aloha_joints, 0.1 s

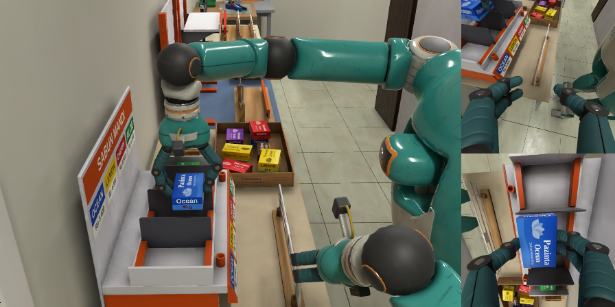R joints 100 31 -61 68 88 -102 58, 539 -31 221, -2 0 -100, 100 0 -2, 51, tips 0 -34 145, 12 34 146, -12 34 146. L joints 19 63 5 137 -78 74 -117, 319 165 203, 13 -74 -66, -98 -17 1, 49, tips 0 34 146, 12 -33 147, -12 -33 147. Torso joints 469. Base. Camera 462 712 683, 0 -88 -47, -100 1 -1
[0.332, 1.106, 0.094, 2.396, -1.357, 1.297, -2.039, 0.39, 0.000, 0.034, 0.146, 0.012, -0.033, 0.147, -0.012, -0.033, 0.147, 1.742, 0.537, -1.071, 1.194, 1.536, -1.777, 1.018, 0.40, 0.000, -0.034, 0.145, 0.012, 0.034, 0.146, -0.012, 0.034, 0.146, 0.469, 0.000, 0.000, 0.000]

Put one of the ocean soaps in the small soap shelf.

[0.331, 1.105, 0.094, 2.396, -1.357, 1.296, -2.040, 0.40, 0.000, 0.035, 0.146, 0.012, -0.033, 0.147, -0.012, -0.033, 0.147, 1.803, 0.366, -1.085, 0.970, 1.502, -1.752, 0.970, 0.29, 0.000, -0.026, 0.144, 0.012, 0.027, 0.145, -0.012, 0.028, 0.145, 0.469, 0.000, 0.000, 0.000]
